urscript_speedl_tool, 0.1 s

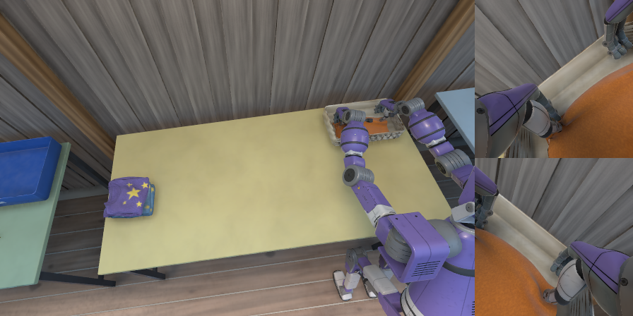R 705 1122 870, -1 100 4, -20 -4 98, 36, tips 15 22 124, 21 74 125, 4 73 125, -13 71 122. L 499 1136 846, 0 100 7, 3 7 -100, 1, tips 16 -37 125, 22 -53 126, 3 -52 126, -13 -47 122. Base. Camera 1943, -5 87 49, 100 6 0

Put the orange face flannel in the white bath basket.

speedl(in_tool([-0.004, -0.007, 0.012, 0.07, 0.04, 0.00]), a=5) # right
rq_move(167) # right
set_thumb([0.000, 0.023, -0.001]) # right
set_index([0.000, 0.000, 0.000]) # right
set_middle([0.000, 0.000, 0.000]) # right
set_ring([0.000, -0.026, 0.000]) # right
speedl(in_tool([0.000, 0.000, 0.000, 0.00, 0.00, 0.00]), a=5) # left
rq_move(255) # left
set_thumb([0.000, 0.000, 0.000]) # left
set_index([0.000, 0.000, 0.000]) # left
set_middle([0.000, 0.000, 0.000]) # left
set_ring([0.000, 0.000, 0.000]) # left
set_base([0.000, 0.000, 0.00])
